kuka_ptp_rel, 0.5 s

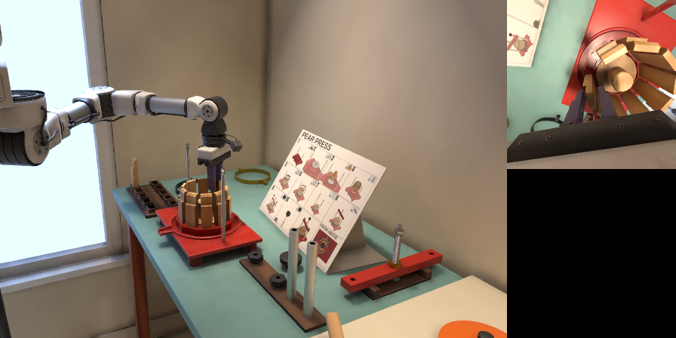R joints -55 94 88 107 86 90 3, 726 6 899, 1 -1 -100, -83 -56 0, 26. Torso joints 610. Base. Camera 228 -1065 1349, 48 82 -32, 87 -50 2

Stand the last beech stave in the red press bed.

PTP_REL {A1 -3.74, A2 3.51, A3 -6.66, A4 -6.22, A5 -4.72, A6 6.22, A7 13.07}
GRIP(30.4)
SET_torso({t1 -1.2})
